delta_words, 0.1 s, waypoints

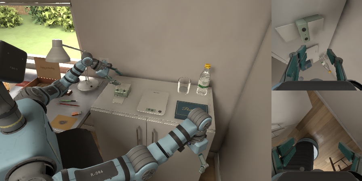R 198 662 415, 0 100 0, 47 0 -88, 120. L -135 580 933, 65 72 25, 23 -50 83, 63. Camera 722, -2 59 81, 100 4 0

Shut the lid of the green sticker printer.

R right 0 tipaway 0 L left 9 up 16 near 10 tipaway 0 open 56
